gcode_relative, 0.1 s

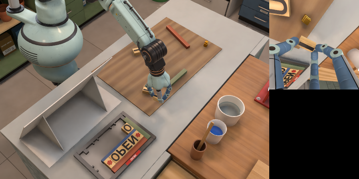R -174 -713 80, -2 -22 -97, -9 -97 22, 30, tips 0 -47 147, 9 6 148, -9 6 148. Base. Camera -889 -1008 1116, 53 32 -79, 52 -85 1

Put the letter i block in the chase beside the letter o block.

G91 G1 X0.0 Y0.0 Z0.0 A0.0 B0.0 C0.0 S14.6
M100 (base) -25.9 5.3 -1.0
